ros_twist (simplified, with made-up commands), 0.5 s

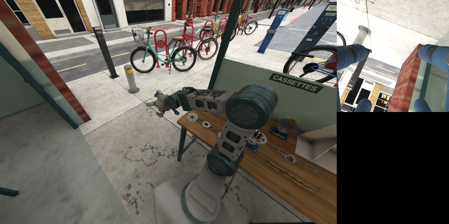R 593 103 220, 69 32 -65, -20 95 26, 100, tips 0 -60 157, 59 0 158, 0 59 158, -59 0 158. Base. Head -12 45. Camera 20 147 719, 69 -15 -71, -21 -98 0

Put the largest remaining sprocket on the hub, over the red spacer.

twist: {linear: {x: 0.000, y: 0.000, z: 0.000}, angular: {x: 0.00, y: 0.00, z: 0.00}}
gripper: {position: 0.100}
thumb: {thumb_x: 0.000, thumb_y: 0.000, thumb_z: 0.000}
index: {index_x: 0.000, index_y: 0.000, index_z: 0.000}
middle: {middle_x: 0.000, middle_y: 0.000, middle_z: 0.000}
ring: {ring_x: 0.000, ring_y: 0.000, ring_z: 0.000}
cmd_vel: {linear: {x: 0.242, y: -0.031}, angular: {z: -0.546}}
head: {pan: 0.00, tilt: 0.00}
